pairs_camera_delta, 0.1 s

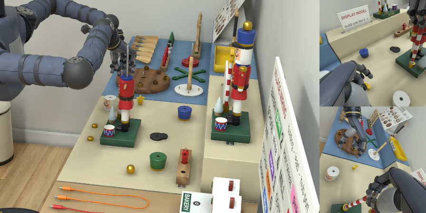R -145 -129 1968, -1 89 45, 58 -36 73, 2, tips 15 39 124, 23 56 125, 5 56 125, -10 43 56, -22 42 51. L -155 -141 2192, -21 98 1, -93 -20 32, 46, tips 15 -5 124, 15 -88 125, 6 -43 74, -10 -40 66, -22 -39 59. Base. Camera 953, 5 -90 -42

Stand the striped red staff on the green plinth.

R: position x=+0 y=+5 z=+2 grip=-2 thumb thumb_x=+1 thumb_y=+13 thumb_z=-4 index index_x=-2 index_y=-7 index_z=-3 middle middle_x=+1 middle_y=-7 middle_z=-3 ring ring_x=+0 ring_y=+0 ring_z=+0 little little_x=+0 little_y=+0 little_z=+0 | L: position x=+0 y=+0 z=+0 grip=+1 thumb thumb_x=+0 thumb_y=+1 thumb_z=+0 index index_x=+0 index_y=+0 index_z=+0 middle middle_x=+0 middle_y=+0 middle_z=+0 ring ring_x=+0 ring_y=+0 ring_z=-1 little little_x=+0 little_y=+0 little_z=+0
